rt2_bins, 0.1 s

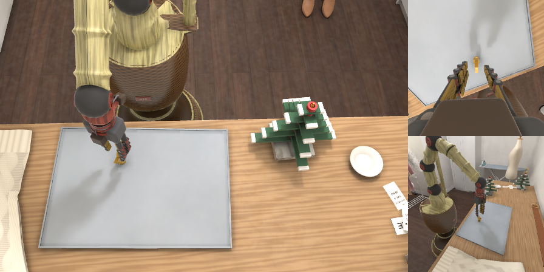R 536 -36 117, 0 -1 -100, -39 -92 1, 43. Base. Camera 955 174 1080, -43 5 -90, 3 100 4

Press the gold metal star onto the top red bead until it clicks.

0 127 128 120 128 128 128 172 128 128 128
